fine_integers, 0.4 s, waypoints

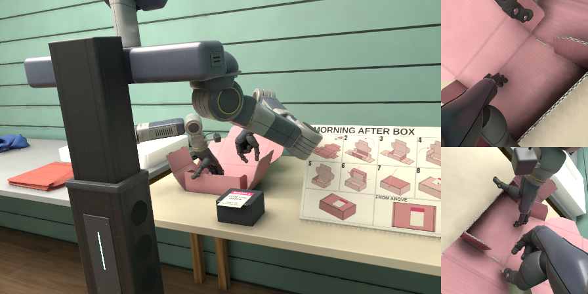R 515 -108 116, 9 -22 -97, 5 98 -21, 17, tips 15 24 124, 16 69 126, 7 44 74, -10 40 66, -21 39 60. L 450 53 32, -36 9 -93, -90 22 37, 96, tips 15 37 106, 21 -130 107, 4 -130 109, -12 -131 104, -31 -125 84. Base. Camera -767 -640 532, 86 44 -25, 43 -90 -8
51453,-10767,11628,660,30265,-3295,1685,1493,2441,12416,1551,6897,12553,670,4356,7441,-984,4009,6586,-2109,3886,5991,44976,5327,3178,17813,-22591,-4330,9600,1500,3686,10559,2122,-13004,10706,404,-12952,10857,-1220,-13075,10412,-3061,-12474,8357,0,0,0

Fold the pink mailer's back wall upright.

55409,-11653,11727,967,27526,-1657,1698,1505,2465,12419,1546,6861,12552,667,4313,7404,-991,4006,6569,-2083,3878,6001,44902,5445,1980,17662,-22447,-4568,9600,1397,3424,10728,2062,-13020,10647,398,-13554,10657,-1215,-13076,10408,-3041,-12455,8342,-6,0,0
